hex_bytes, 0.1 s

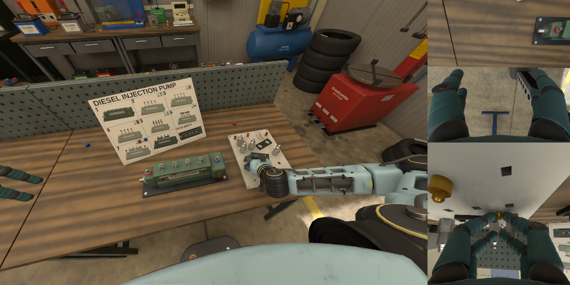R 179 553 338, -4 65 76, -100 0 -5, 10, tips 18 -12 131, 19 14 131, -19 8 130, -19 -10 130. L -445 289 95, 0 100 0, 98 0 22, 112, tips 19 66 131, 19 -66 131, -19 -66 131, -19 66 131. Base. Head -13 52. Camera 594, 0 78 62, 100 0 0

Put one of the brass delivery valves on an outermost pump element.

7DE7FF7E3800800800FFF800800800800800800800800800800800800800800800800800800000800800800800800800800800800800800800800800800800800
